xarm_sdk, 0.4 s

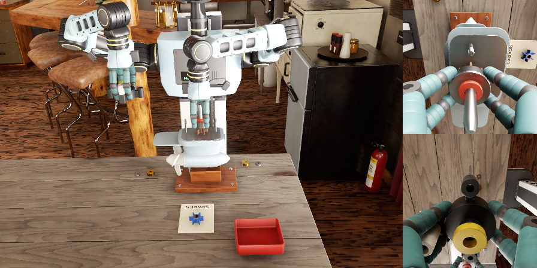R 446 -218 326, 0 0 -100, -100 1 0, 41, tips 19 -28 131, 19 29 131, -19 29 131, -19 -28 131. L 458 1 229, 0 0 -100, 100 -1 0, 31, tips 19 23 130, 19 -23 131, -19 -23 131, -19 23 131. Base. Camera 1439 32 714, -88 -3 -48, -1 100 -4
right.set_servo_cartesian([446.0, -218.4, 325.9, 179.9, -0.1, -90.5])
right.set_gripper_position(315)
right.move_thumb(18.7, -28.3, 130.6)
right.move_index(18.6, 29.2, 130.9)
right.move_middle(-18.6, 28.8, 130.8)
right.move_ring(-18.6, -28.0, 130.7)
left.set_servo_cartesian([458.1, 1.5, 228.7, -179.8, 0.2, 89.5])
left.set_gripper_position(232)
left.move_thumb(18.9, 23.4, 130.5)
left.move_index(18.6, -23.3, 131.1)
left.move_middle(-18.6, -23.2, 130.7)
left.move_ring(-18.6, 23.5, 130.8)
base.move(0.0, 0.0, 0.0)

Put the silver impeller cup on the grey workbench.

right.set_servo_cartesian([446.3, -218.4, 326.0, 179.9, -0.1, -90.5])
right.set_gripper_position(200)
right.move_thumb(18.1, -14.0, 127.4)
right.move_index(18.6, 5.1, 123.3)
right.move_middle(-18.6, 5.7, 123.8)
right.move_ring(-18.6, -6.0, 124.0)
left.set_servo_cartesian([458.3, 1.0, 235.1, -179.7, 0.1, 89.5])
left.set_gripper_position(119)
left.move_thumb(18.6, 14.1, 127.7)
left.move_index(18.6, -6.6, 125.6)
left.move_middle(-18.6, -7.7, 125.5)
left.move_ring(-18.6, 8.0, 125.5)
base.move(-0.2, 0.1, 0.0)
